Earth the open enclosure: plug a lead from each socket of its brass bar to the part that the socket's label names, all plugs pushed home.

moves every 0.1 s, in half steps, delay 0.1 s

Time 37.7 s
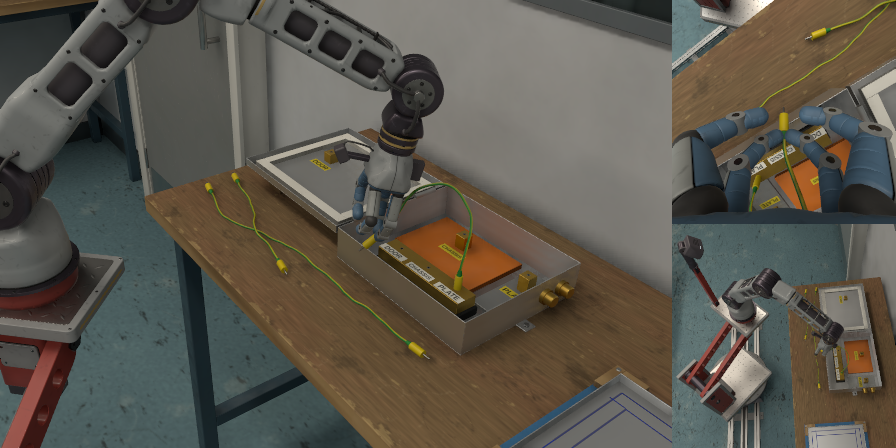C532 R518660499479598499496500600030t518477630i518523631m482508646r482492646e444561503

R563478501500526473500
R566480500498526473500
R566486500495526474500
R567488502495524474500
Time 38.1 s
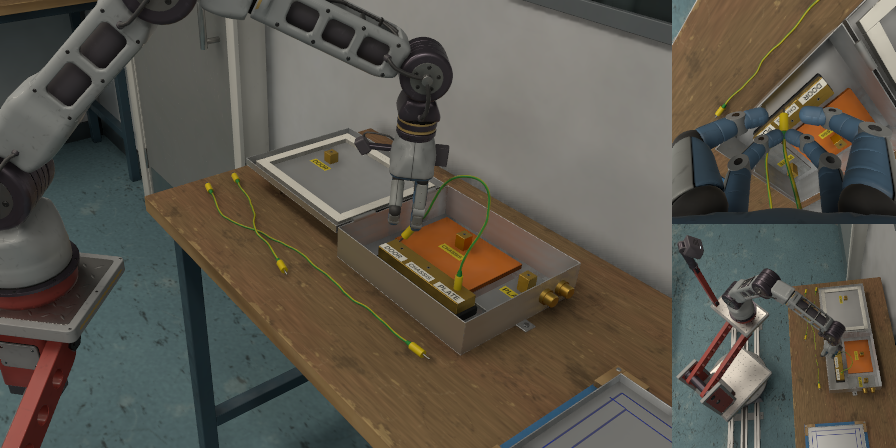C532 R532655499498600499515501599030t518477630i518523631m482508646r482492646e444561502

R567492502493524474500
R567492502493526474500
R569496503491526474500
R569500503489526473500
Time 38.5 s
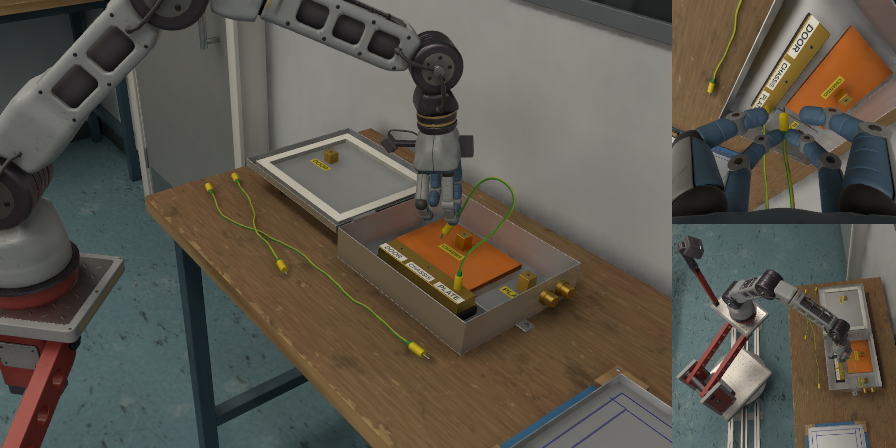C532 R549653499518598492536501593030t518477630i518523631m482508646r482492646e448565504

R569502505489524475500
R569502503489524477500
R569506501487526477500
R567512502485526476500
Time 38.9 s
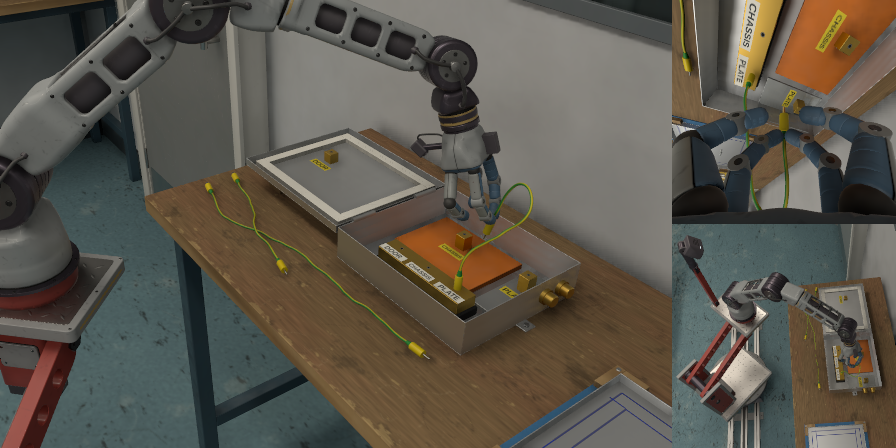C532 R565654499532592479553501585030t518477630i518523631m482508646r482492646e454571508

R563522501484524478500
R557532500486522481500
R547542502487520483500
R533548501488516487500
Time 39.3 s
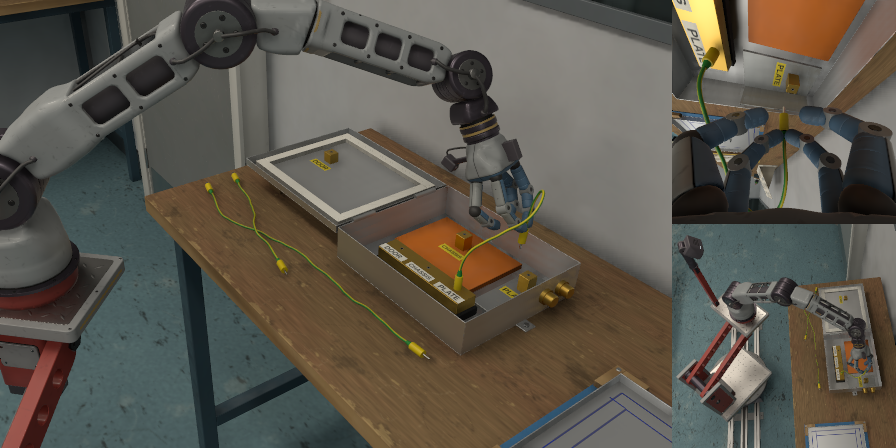C532 R576659499539585465565501576030t518477630i518523631m482508646r482492646e460580512

R518546502492508492500
R508536500495504495500
R502520498
hold
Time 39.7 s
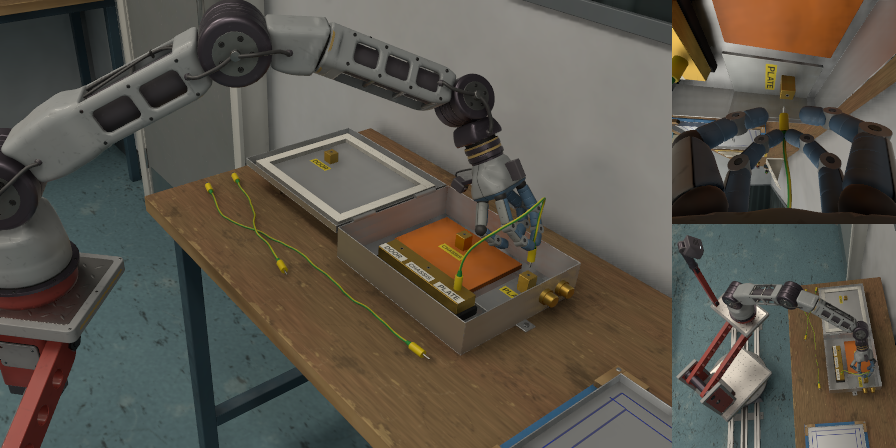C532 R580668499540581458570502571030t518477630i518523631m482508646r482492646e465588515

hold
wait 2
R502504502502500502500
R503510505503500503500
R503512505505500503500
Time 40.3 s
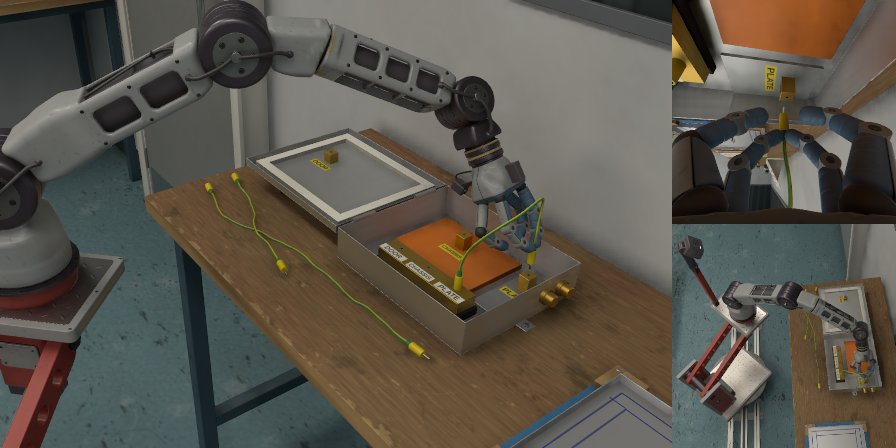C532 R580668499540582459570502571030t518477630i518523631m482508646r482492646e466590515

R501510504505500503500
R501508504
hold
hold
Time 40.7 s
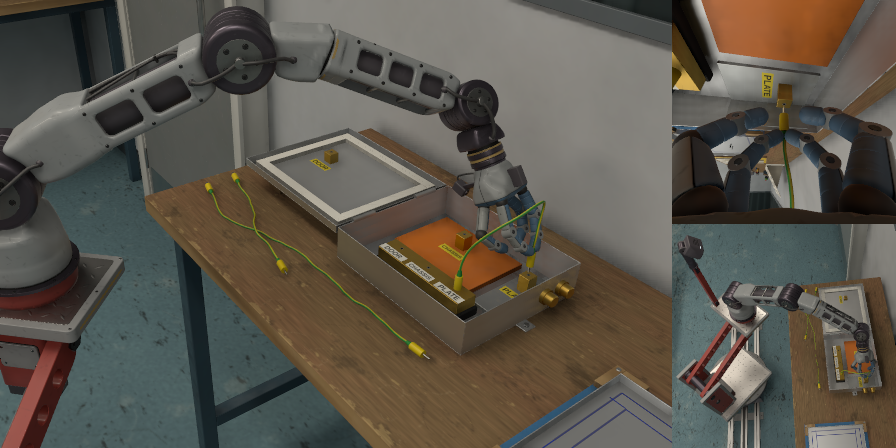C532 R581670500538584461570501571030t518477630i518523631m482508646r482492646e466591515

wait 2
R500504500500500502500
R502508498
R502508498
R503504497
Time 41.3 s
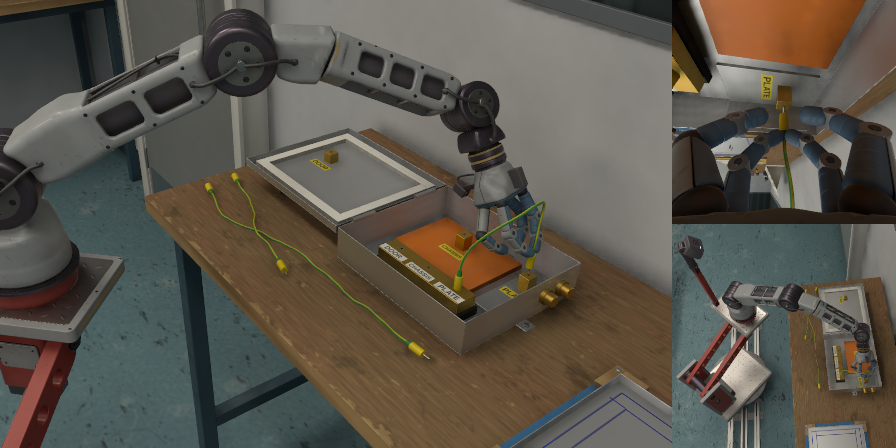C532 R581671500538584461570502571030t518477630i518523631m482508646r482492646e467592515

R503504497
R503504497
hold
hold
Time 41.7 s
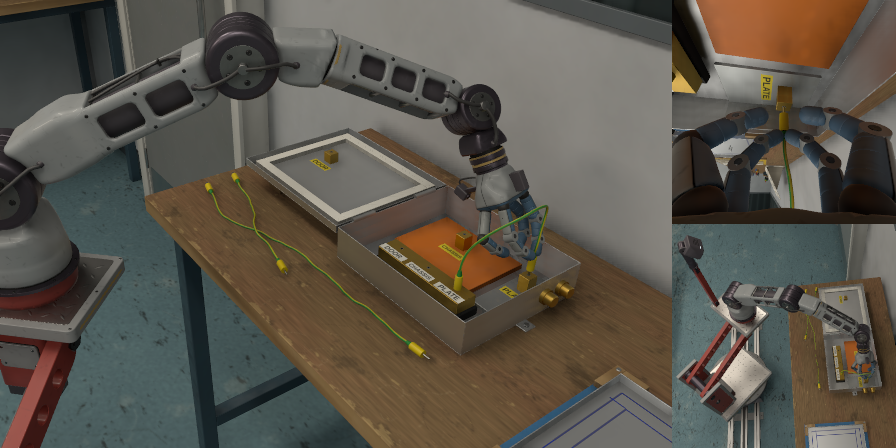C532 R581672499538584461570502571030t518477630i518523631m482508646r482492646e467593515

R500502500
R500506500
R500510500
R500512500
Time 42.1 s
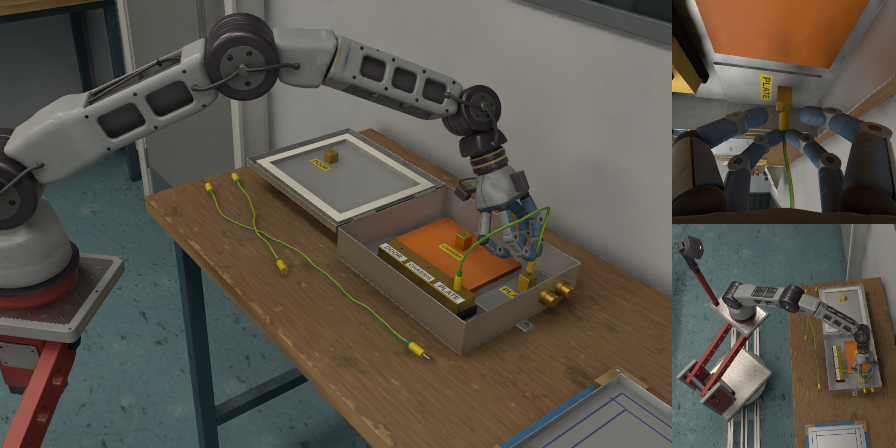C532 R581672499538584461570502571030t518477630i518523631m482508646r482492646e467593515

hold
hold
hold
R500512500
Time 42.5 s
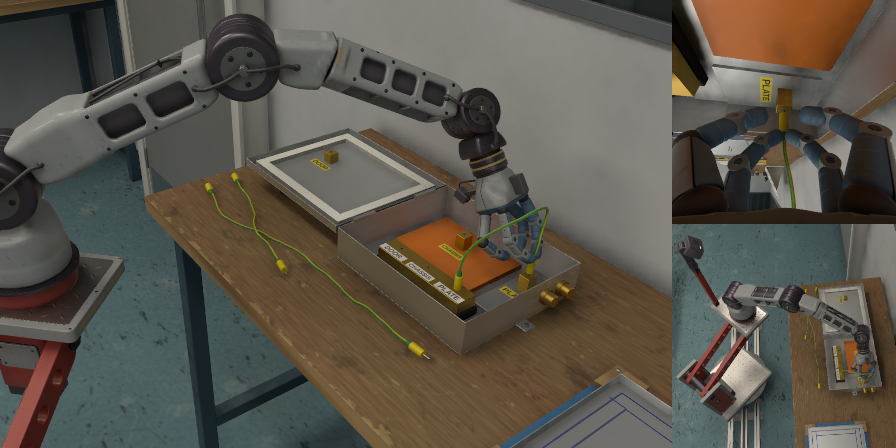C532 R581673499538584461570502571030t518477630i518523631m482508646r482492646e468593515

R500520500
R502526498
R502532498m500490494r500510494
R503538497m500486491r500516491
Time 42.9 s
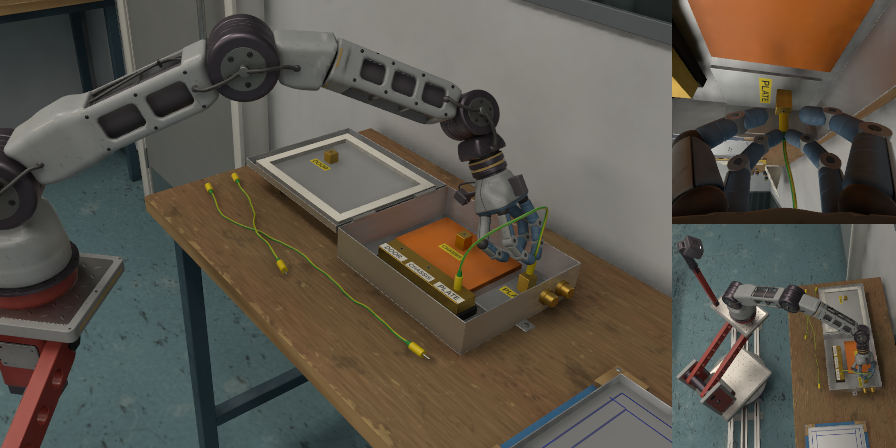C532 R582674499539583460570501571030t518477630i518523631m482508646r482491646e468594515

R501542496m500484490r500521488
R501534496m500480488r500522489
Rm500480490r500520491
R500524498m500481493r500519494
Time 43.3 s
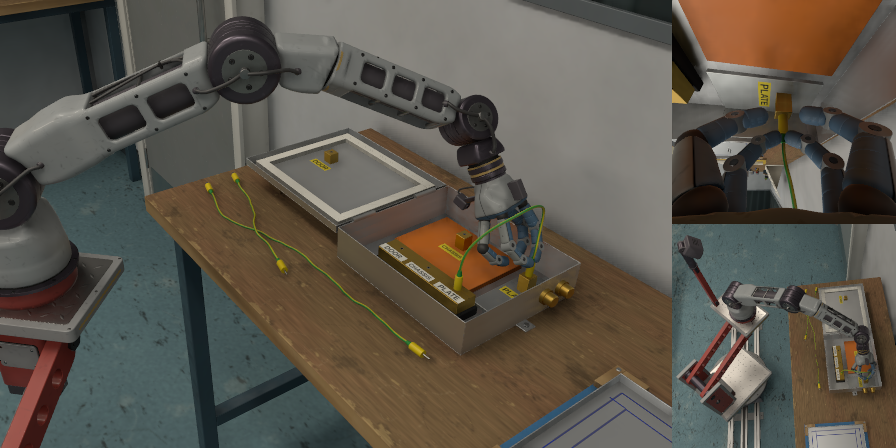C532 R582676499539583460570501571030t518477630i518523631m482508643r482490643e468595515

R500518498
hold
R501518496
hold
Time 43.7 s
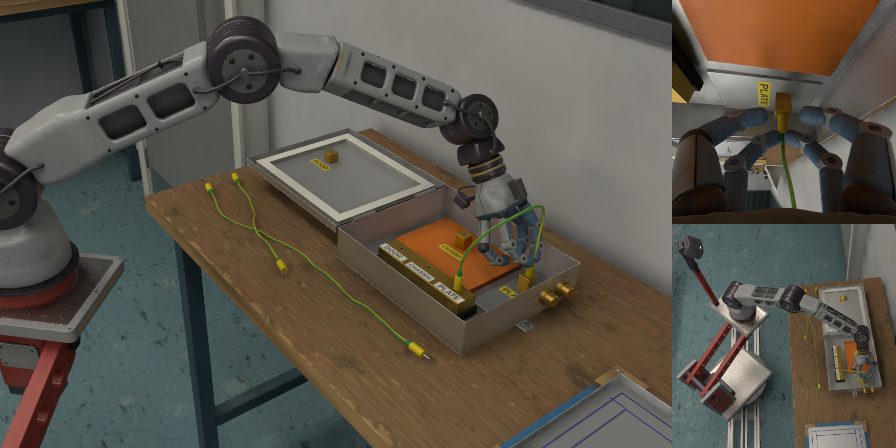C532 R582676500539583460570501571030t518477630i518523631m482507644r482489645e468595515

hold
Rm500515501r500486500
Rm500513499r500489497
Rm500512498r500489497
Rm500515500r500489499
Rm500506502r500497503
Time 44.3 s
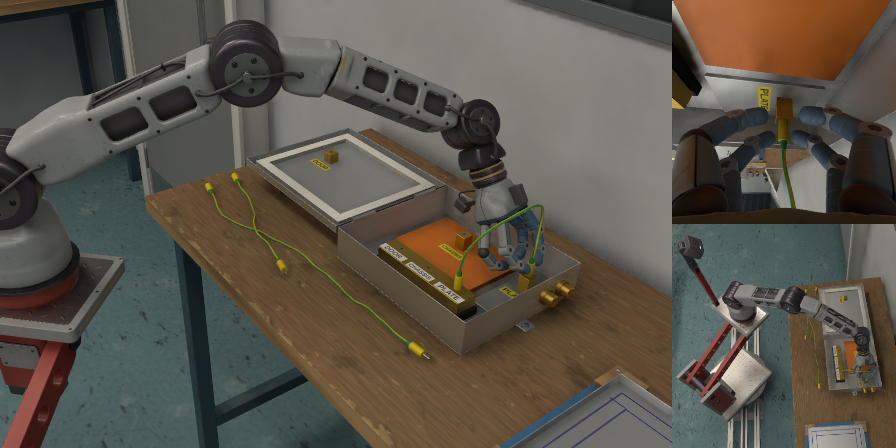C532 R582678499538584461570502571030t518477630i518523631m482518643r482480642e469596515

Rm500501503r500501504
Rm500496503r500505504
hold
hold
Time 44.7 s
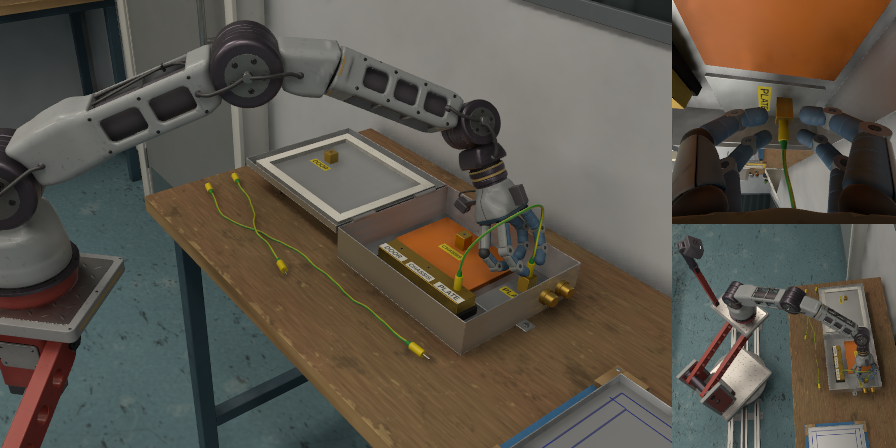C532 R582678499538584461570502571030t518477630i518523631m482522646r482478646e469596515

hold
R500494500m500499500
R498488500
R498484500
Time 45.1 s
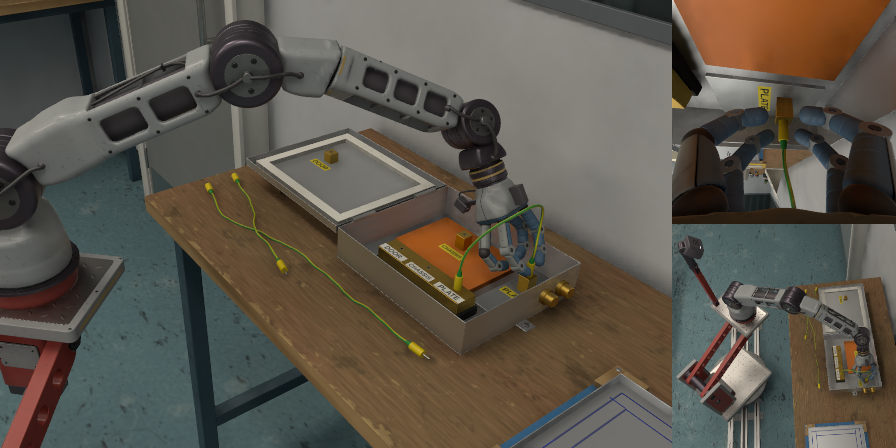C532 R582678499538584461570502571029t518478631i518523631m482520647r482480647e469596515

R498484500
hold
R500496500
hold
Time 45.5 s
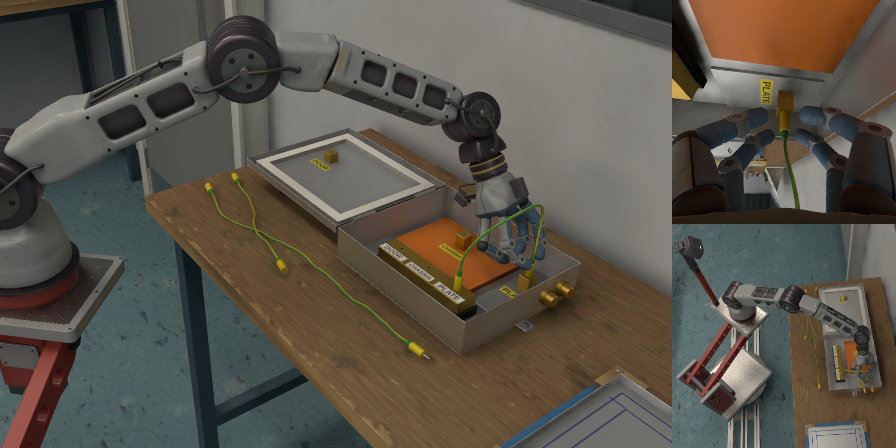C532 R581675499538584461570502571030t518478630i518523631m482520647r482480647e468594515

hold
Rm500483496r500517496
hold
Rm500485497
Rm500490497r500509497
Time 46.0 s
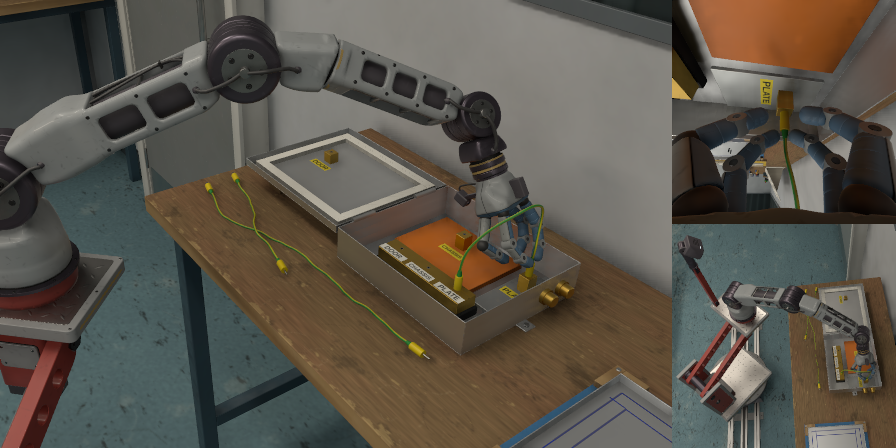C532 R581675499538584461570502571030t518478630i518523631m482510645r482490645e468594515

Rm500484495r500515495
Rm500480492r500520492
Rm500479491r500521491
R500502500m500476487r500523487
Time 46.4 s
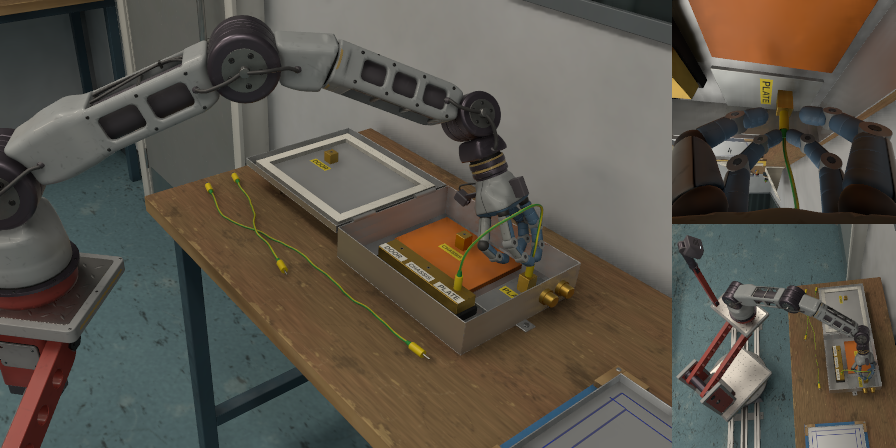C532 R581675499538584461570502571030t518477630i518523631m482509646r482491646e468594515

Rr500524487
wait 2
R500508500
R500514500
R500520498
R500524498
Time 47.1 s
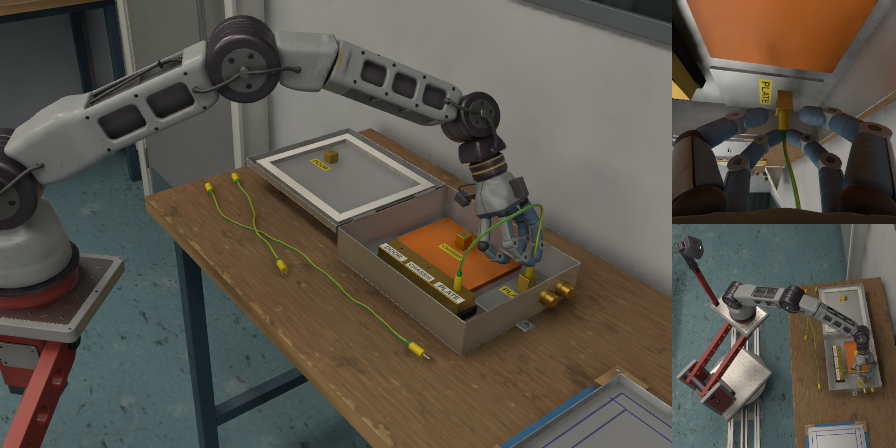C532 R582675499539584461570501571030t518478630i518523631m482509646r482491646e468594515

R500530498m500492496r500509496
R501534496m500488494r500514494
R501538496m500483491r500519491
R501540496m500479490r500522490
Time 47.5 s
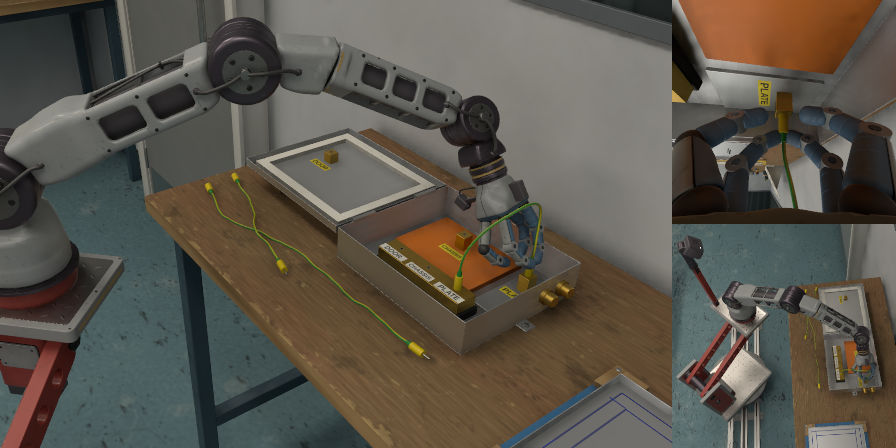C532 R582676499539583460570501571030t518477630i518523631m482508644r482491644e468595515

Rr500521490
Rm500481492r500520492
R498532500
R498526500
R498524500
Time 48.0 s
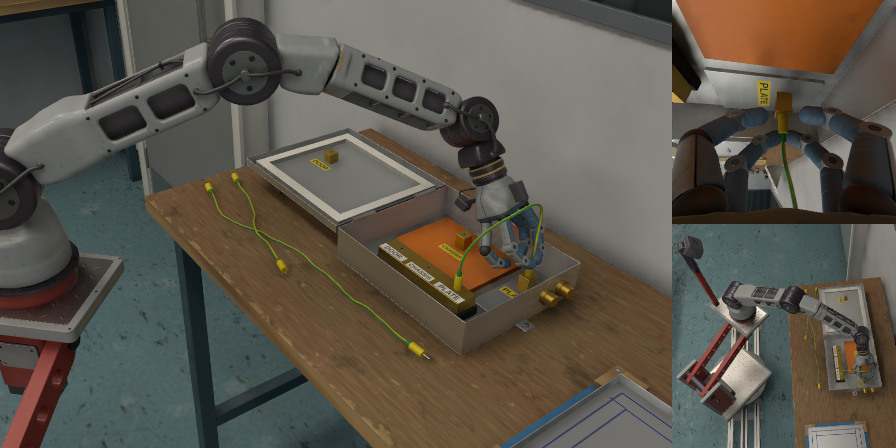C532 R582676499539583460570501571030t518477630i518523631m482507643r482490644e468595515

hold
hold
Rm500515501r500487499
Rm500513499r500489497
Rm500512498r500489497
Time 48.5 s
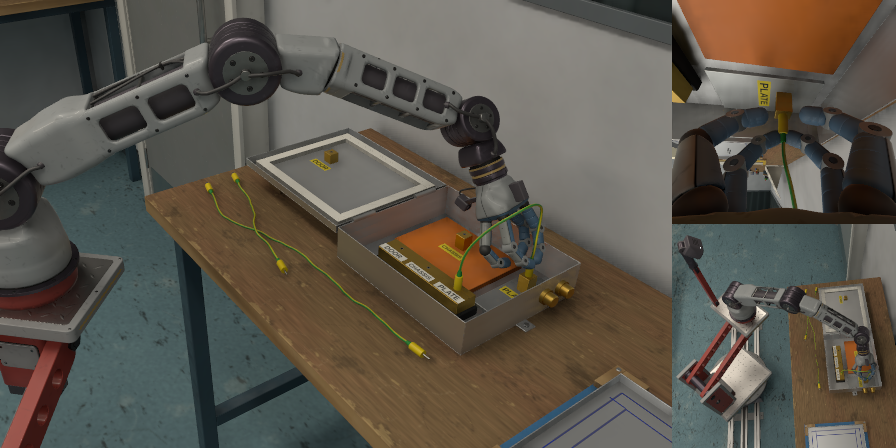C532 R582677499539583460570501571030t518477630i518523631m482511643r482488643e468595515

Rm500515500r500487499
Rm500505502r500496503
Rm500500504r500501505
Rr500505504
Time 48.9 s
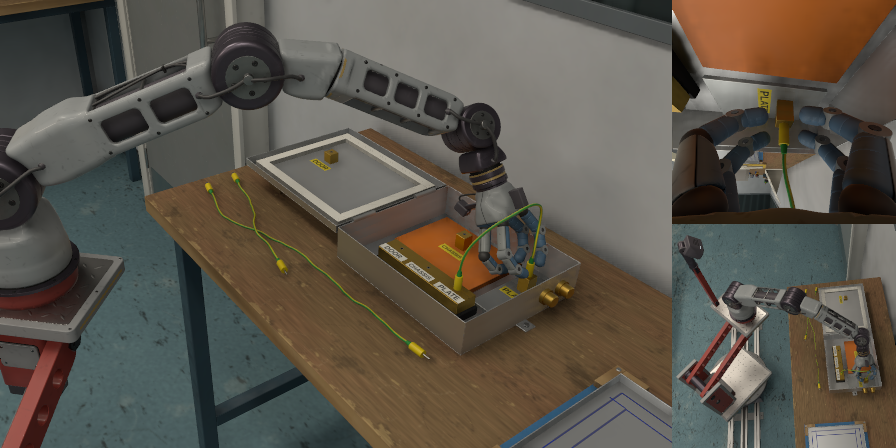C532 R582680499538584461570502571030t518477630i518523631m482524645r482476644e469597515

Rm500496502
Rm500497501
Rr500501501
hold
hold
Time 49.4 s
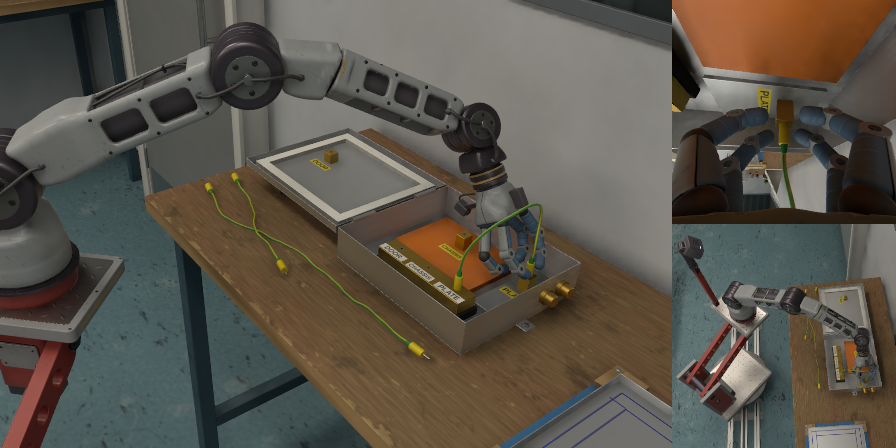C532 R582679499538584461570502571030t518478630i518523631m482520647r482480646e469597515

R498492500
R498482502
R498476502
R497480503
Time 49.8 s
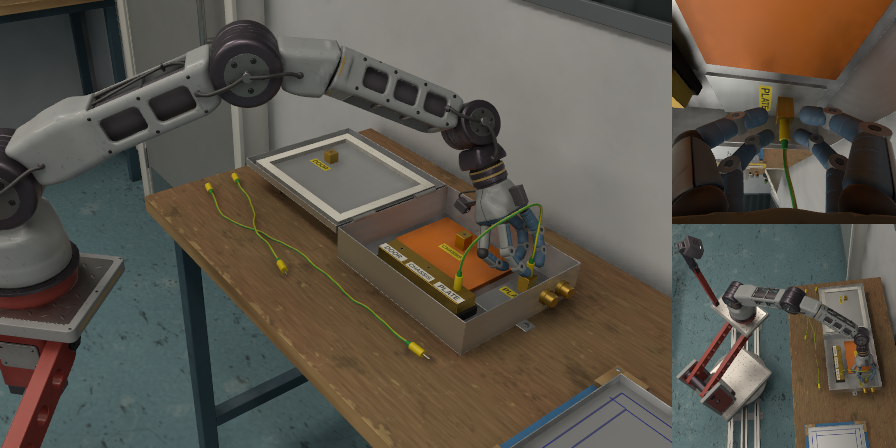C532 R582677499538584461570501571030t518478630i518523631m482519647r482480647e469595515

hold
R500496500
hold
hold
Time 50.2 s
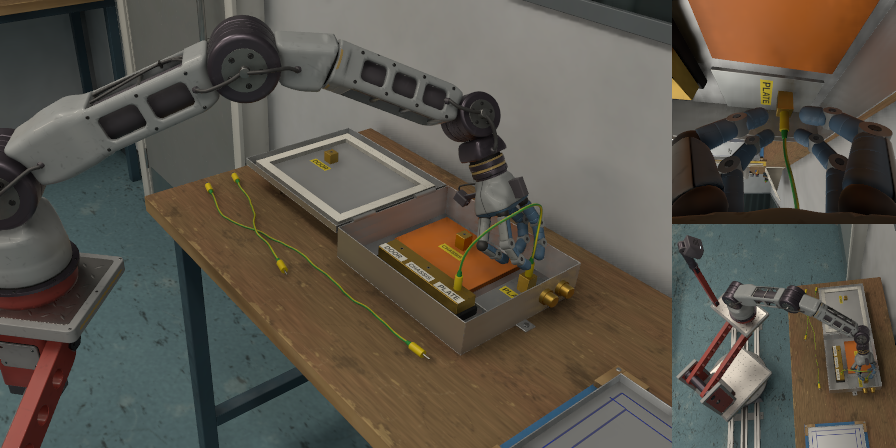C532 R581675499538584461570502571030t518477630i518523631m482519647r482480647e468594515

hold
Rm500483496r500517496
hold
hold
Rm500490497r500508498
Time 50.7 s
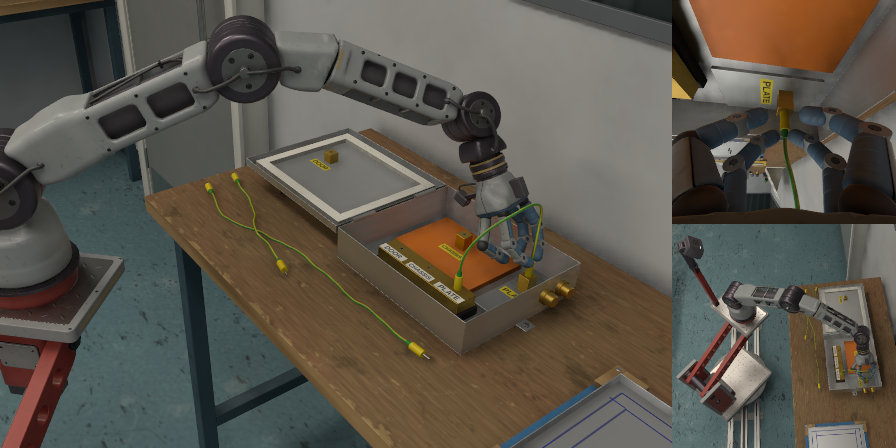C532 R581675499538584461570502571030t518477630i518523631m482510645r482490645e468594515

Rm500484494r500514495
Rm500480492r500519493
Rm500478490r500521491
Rm500476487r500523488
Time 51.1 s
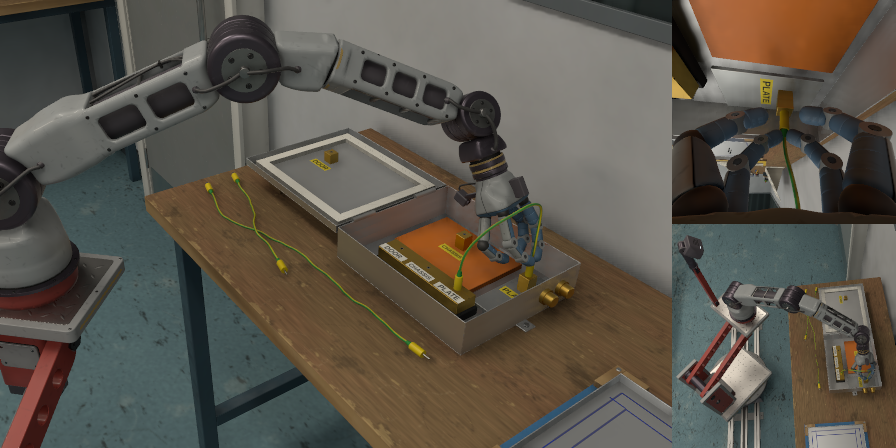C532 R581675499538584461570502571030t518477630i518523631m482509646r482491646e468594515

Rr500524487
hold
R500502500
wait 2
R500510500
R502516498
R502522498
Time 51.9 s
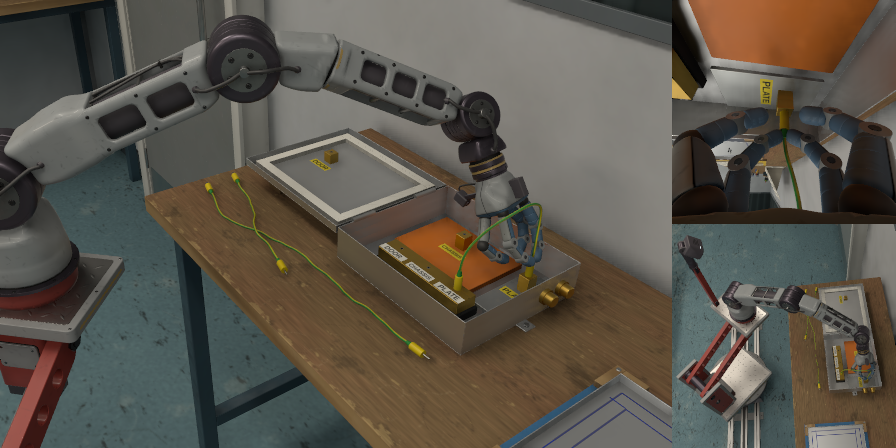C532 R581675499538584461570501571030t518478630i518523631m482509646r482492646e468594515

R502530498r500508496
R502534498r500513494
R501540496r500518492
R499542494r500521491
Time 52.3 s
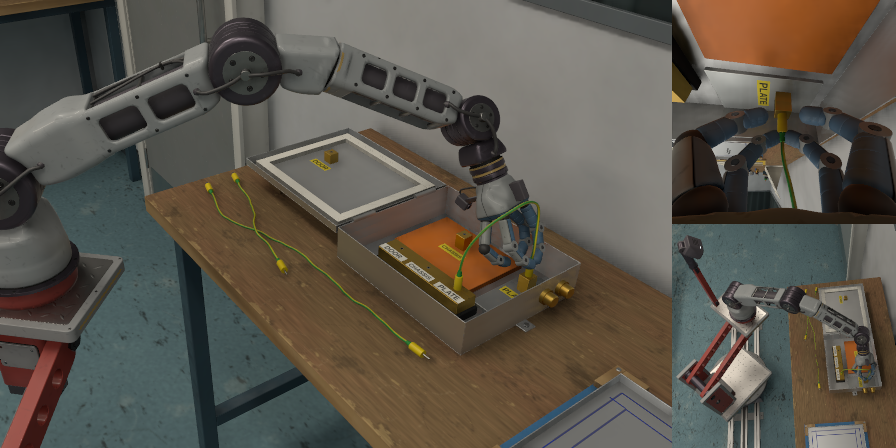C532 R582676499539583460570501571030t518477630i518523631m482506643r482489645e468595515

R499548496
hold
hold
R494540499
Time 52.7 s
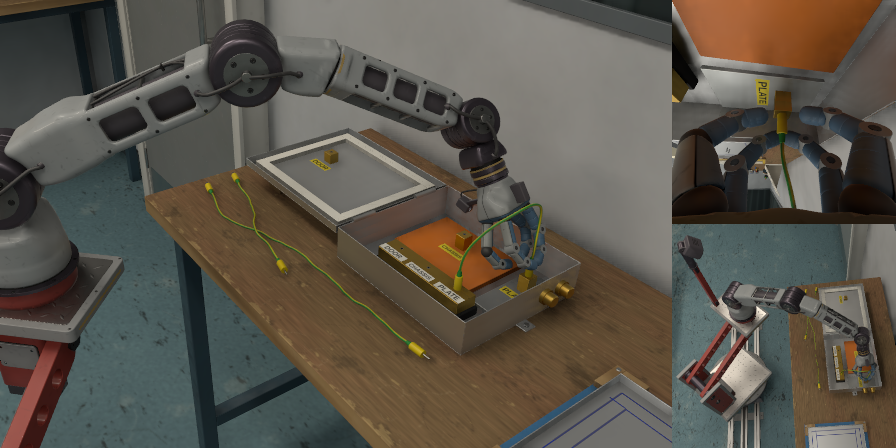C532 R583677498540582460570501571030t518477630i518523631m482505642r482490643e469596515

R494534499
R494532499
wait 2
Rm500517502r500487499
Rm500516502r500489498
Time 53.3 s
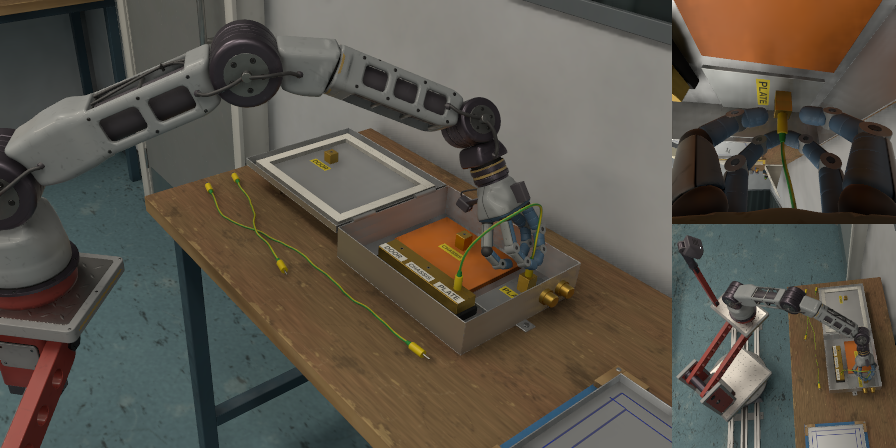C532 R583677498540583460570501571030t518477630i518523631m482505643r482491644e469596515

R494532501m500516502r500489497
Rm500519502r500488499
Rm500506502r500496503
Rm500499502r500500505
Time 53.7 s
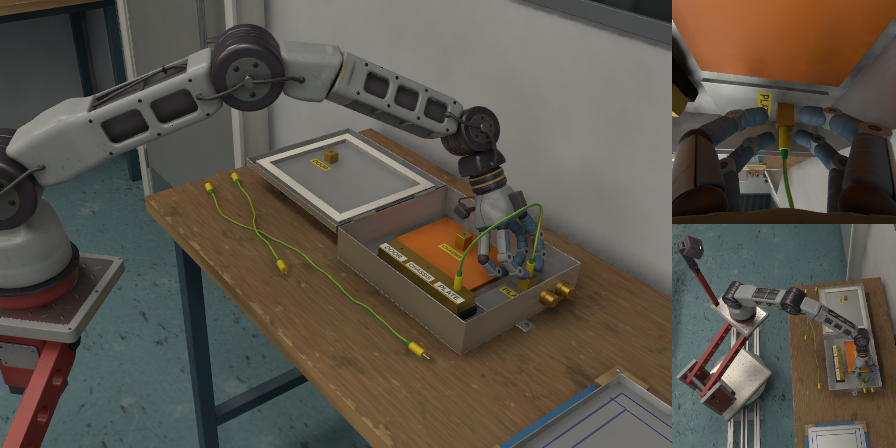C532 R582681499538584461570502571030t518477630i518523631m482522645r482479641e469597515

Rm500493501r500504504
Rr500504502
hold
Rm500498500r500501501
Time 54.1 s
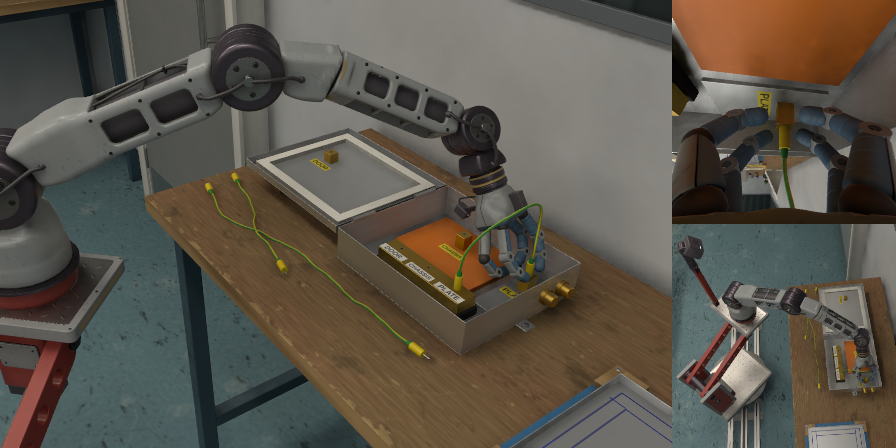C532 R582681498538584461570502571030t518477630i518523631m482521647r482479646e469597515

hold
hold
R500492500
R500486502
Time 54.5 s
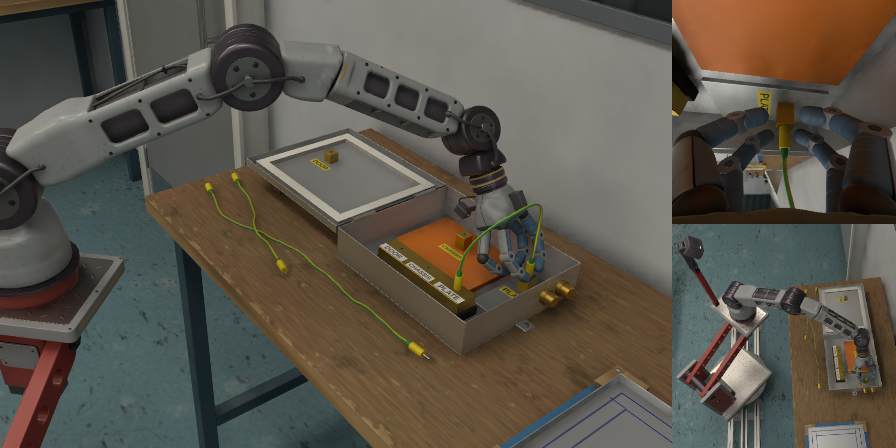C532 R582681498538584461570502571029t518478630i518523631m482520647r482480647e469597514

R500482502
R497482503
R498482502
R498484502
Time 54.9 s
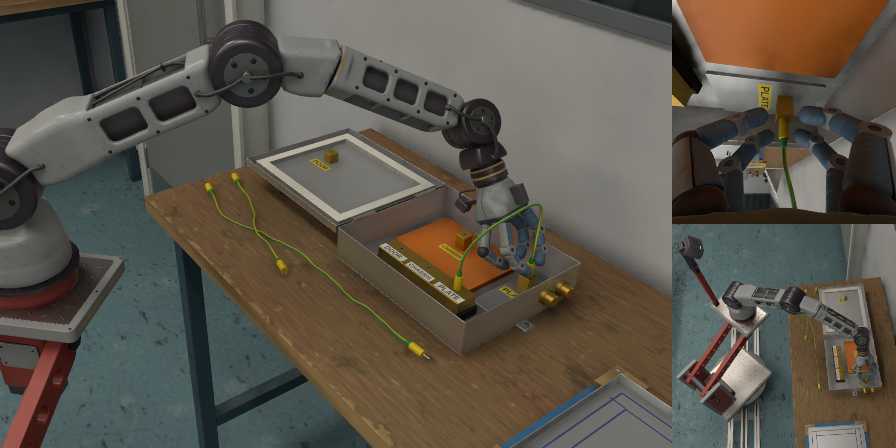C532 R582677499538584461570502571030t518477630i518523631m482519646r482480647e468595515

R500490500
hold
R500500500
hold
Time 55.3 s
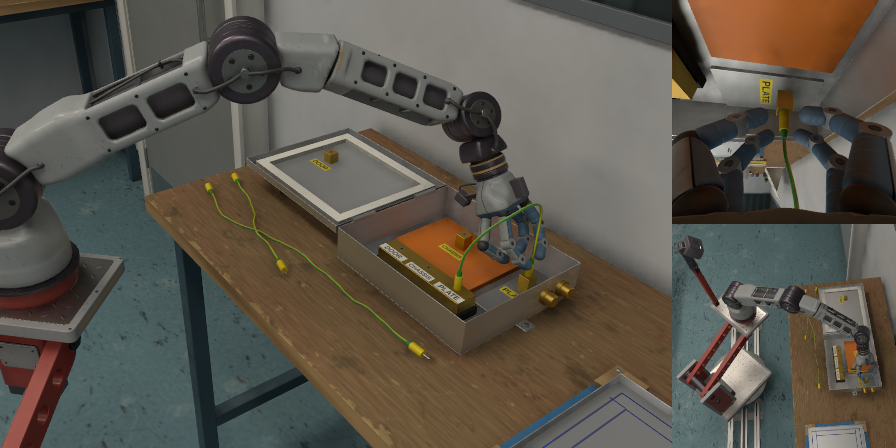C532 R581675499538584461570502571030t518477630i518523631m482519646r482480647e468594515

hold
hold
Rm500483496r500517496
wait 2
Rm500490498r500509498
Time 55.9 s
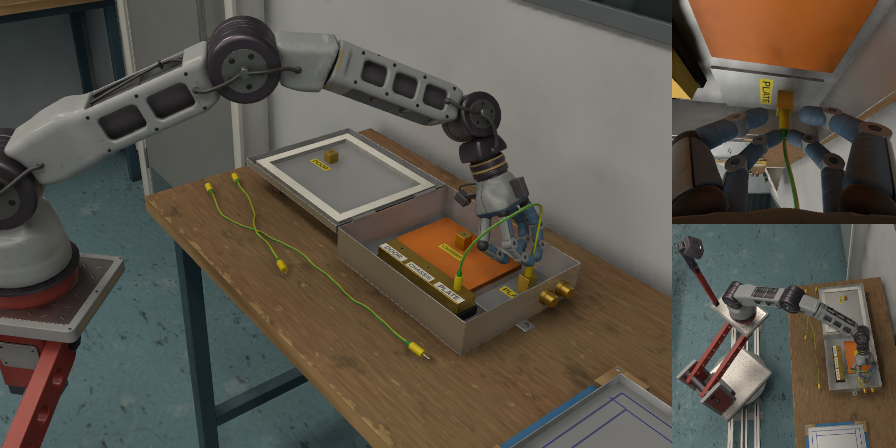C532 R582675499538584461570502571030t518477630i518523631m482510645r482491645e468594515

Rm500484495r500515495
Rm500480493r500519493
Rm500478490r500521490
Rm500476487r500524487
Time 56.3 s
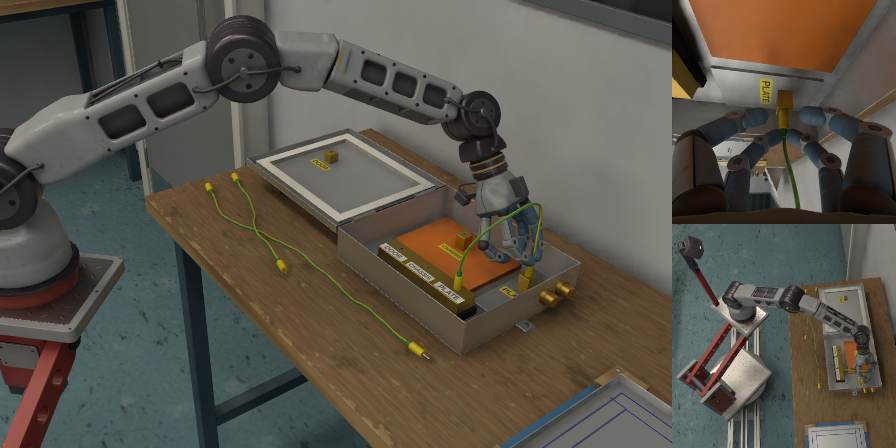C532 R581674499538584461570502571030t518477630i518523631m482509647r482491646e468594515

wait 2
R500510498
R502518498
R502524498
R502532498
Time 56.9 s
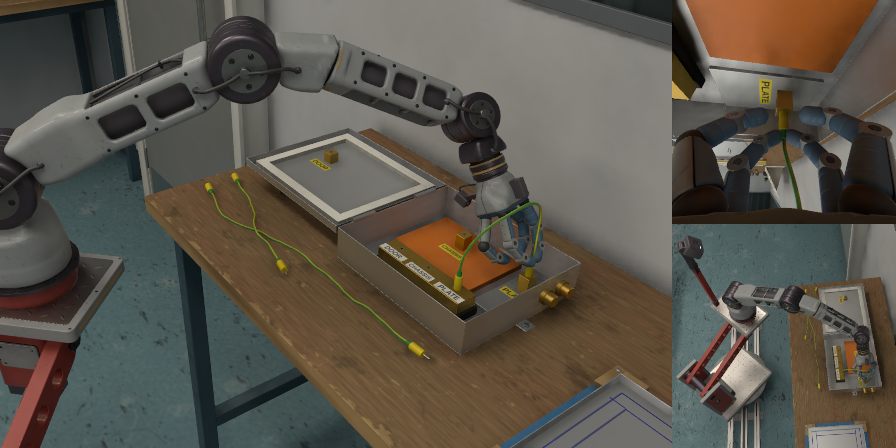C532 R582675499539583461570501571030t518478630i518523631m482508646r482491646e468594515

R501536496m500491495
R501542496m500487493
R501548496m500483491
R502552498m500480492
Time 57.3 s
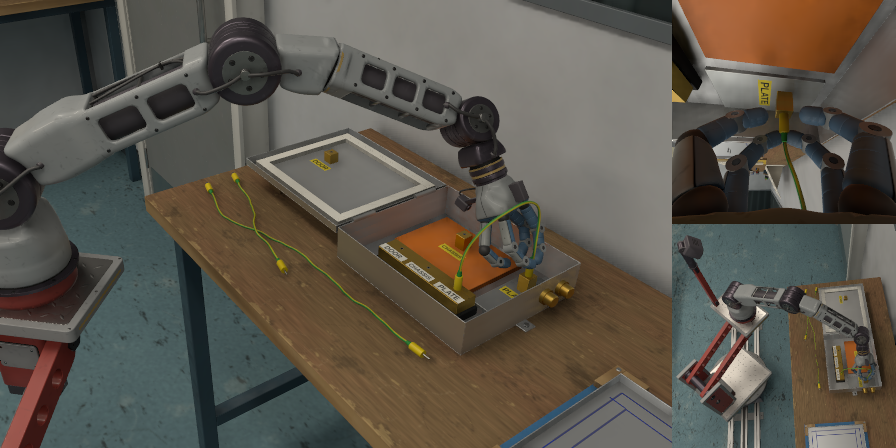C532 R582676498540583460570501571030t518477630i518523631m482509643r482492643e468595515

R502552498m500482495
R500550500m500485498
R498544500
R498538500
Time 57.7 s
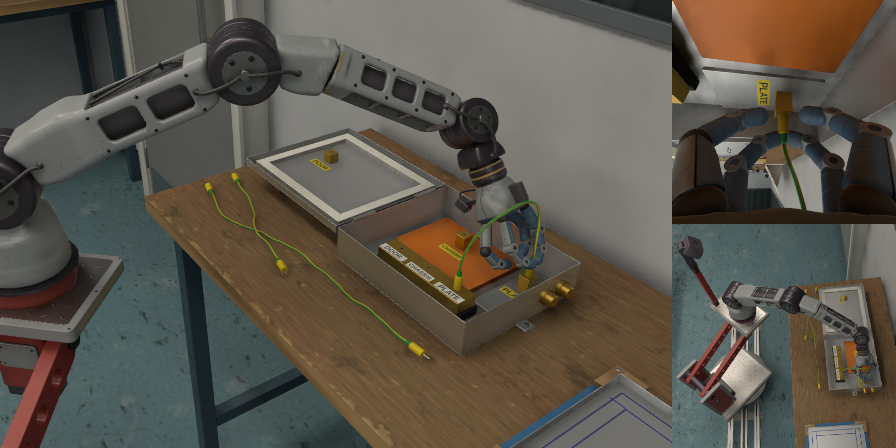C532 R582677498540582460570500571030t518477630i518523631m482508643r482491643e468595515

R498538500
hold
hold
Rm500513500r500489500
Rm500511498r500489498
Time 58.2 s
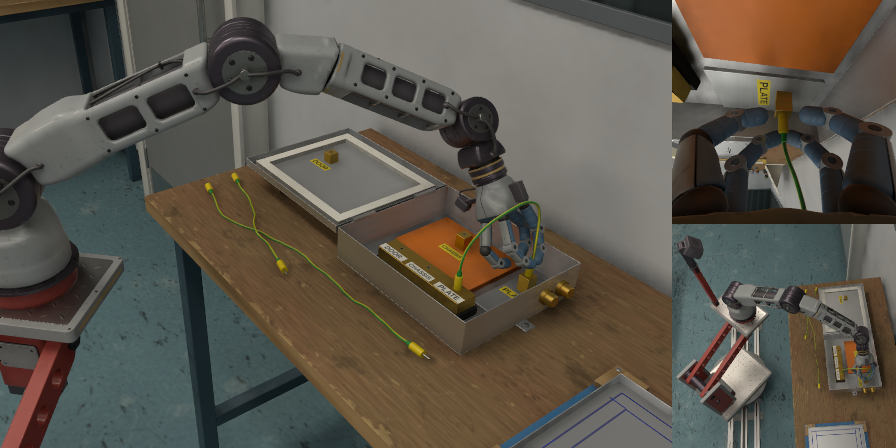C532 R582676499540582460570500571030t518477630i518523631m482508644r482491643e468595515

Rm500511498r500489498
Rm500512498r500487498
Rm500505502r500495503
Rm500501504r500499505
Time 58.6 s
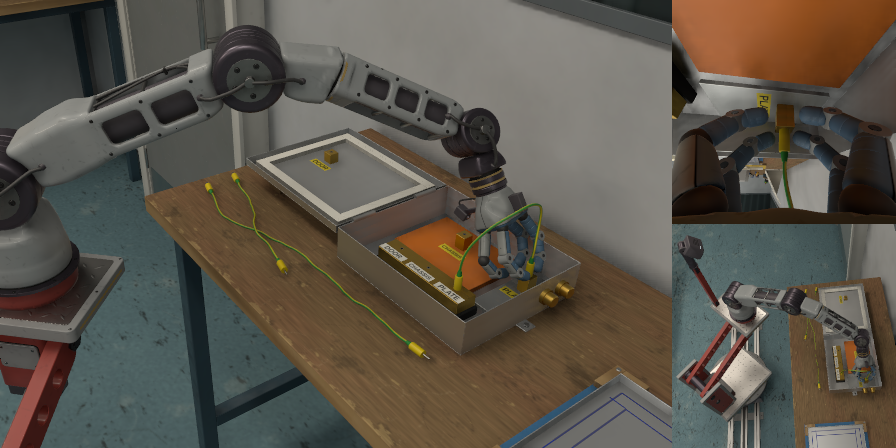C532 R582681498538584461570502571030t518477630i518523631m482519642r482480641e470598515

Rm500497504r500504504
Rr500504503
Rm500498501
hold
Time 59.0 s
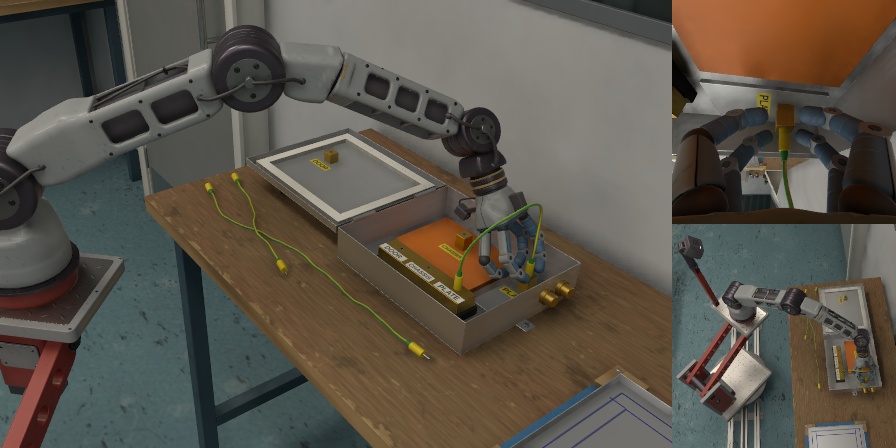C532 R582681498538584461570502571030t518477630i518523631m482521646r482479646e470598515

hold
hold
R497478514
R491456531
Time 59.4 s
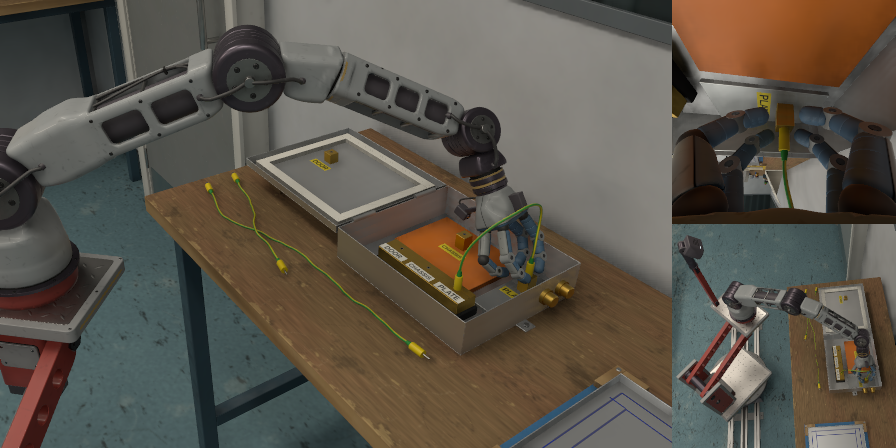C532 R582681499538584461570502571029t518478630i518523631m482520646r482480647e469597515

R484434546
R481426551502498502500
R477416556502496502500
R476416556503494503500
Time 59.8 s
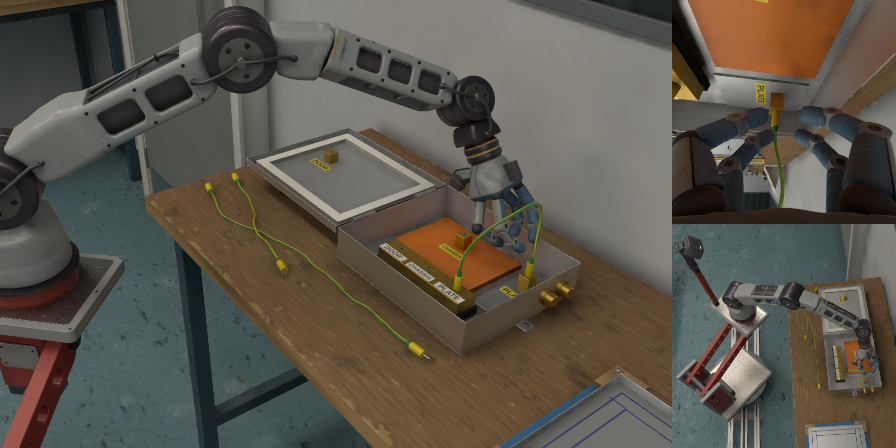C532 R579666509538584462569501572030t518477630i518523631m482520646r482480647e464588520

R469416557505488505500
R464420554508482510500
R458434544510476512500
R454450531511472517500
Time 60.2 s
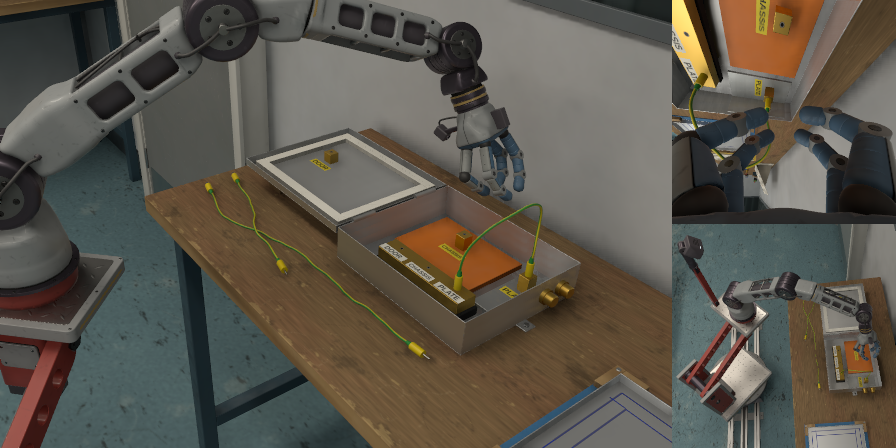C532 R572649521537588470561501579030t518477630i518523631m482520646r482480647e456576521

R455468519510468519500
R457484509510468519500
R456494503510468519500
R458500497508468520500
